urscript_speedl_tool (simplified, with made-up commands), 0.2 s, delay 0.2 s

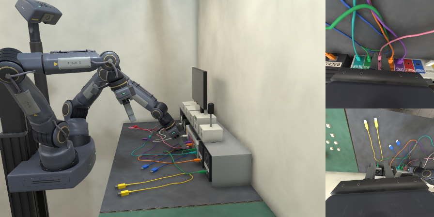R -125 246 978, 29 95 9, -28 0 96, 24. L 89 486 1300, 52 85 4, -7 0 100, 9. Base. Camera 521, -1 22 98, 100 4 0

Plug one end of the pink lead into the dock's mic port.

right: speedl(in_tool([0.000, 0.000, 0.000, 0.00, 0.00, 0.00]), a=5)
right: rq_move(200)
left: speedl(in_tool([-0.004, -0.003, 0.003, 0.00, 0.00, 0.00]), a=5)
left: rq_move(255)
set_base([0.000, 0.000, 0.00])
